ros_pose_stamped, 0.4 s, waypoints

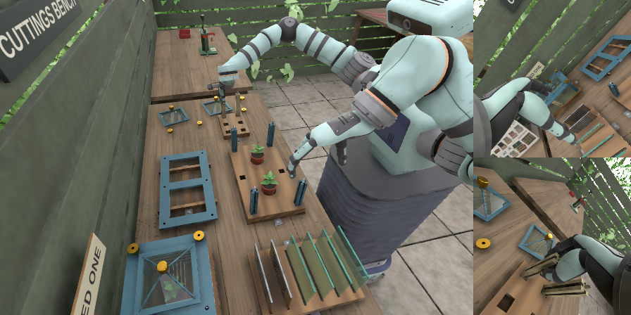R 567 -450 115, 0 0 -100, 0 -100 0, 16, tips 13 25 104, 20 54 106, 6 54 105. L 497 257 379, 0 0 -100, -100 0 0, 81, tips 13 10 103, 18 -89 104, 3 -90 105. Base. Camera 700 526 690, -14 -71 -69, -98 20 -1
right_pose: {position: {x: 0.5672, y: -0.4505, z: 0.1145}, orientation: {x: -1.000, y: 0.000, z: -0.001, w: 0.000}}
right_gripper: {position: 0.0159}
right_thumb: {thumb_x: 0.0129, thumb_y: 0.0254, thumb_z: 0.1042}
right_index: {index_x: 0.0200, index_y: 0.0535, index_z: 0.1055}
right_middle: {middle_x: 0.0056, middle_y: 0.0544, middle_z: 0.1051}
left_pose: {position: {x: 0.4970, y: 0.2569, z: 0.3790}, orientation: {x: 0.707, y: -0.707, z: 0.001, w: 0.000}}
left_gripper: {position: 0.0806}
left_thumb: {thumb_x: 0.0127, thumb_y: 0.0103, thumb_z: 0.1033}
left_index: {index_x: 0.0178, index_y: -0.0890, index_z: 0.1043}
left_middle: {middle_x: 0.0035, middle_y: -0.0895, middle_z: 0.1052}
base: {forward: 0.0000, left: 0.0000, turn_left: 0.000}

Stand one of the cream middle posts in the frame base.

right_pose: {position: {x: 0.5676, y: -0.4509, z: 0.1257}, orientation: {x: -1.000, y: 0.000, z: -0.001, w: 0.000}}
right_gripper: {position: 0.0003}
right_thumb: {thumb_x: 0.0139, thumb_y: 0.0386, thumb_z: 0.1004}
right_index: {index_x: 0.0190, index_y: 0.0469, index_z: 0.1035}
right_middle: {middle_x: 0.0047, middle_y: 0.0488, middle_z: 0.1031}
left_pose: {position: {x: 0.4969, y: 0.2571, z: 0.3790}, orientation: {x: 0.707, y: -0.707, z: 0.001, w: 0.000}}
base: {forward: 0.0001, left: 0.0000, turn_left: 0.000}
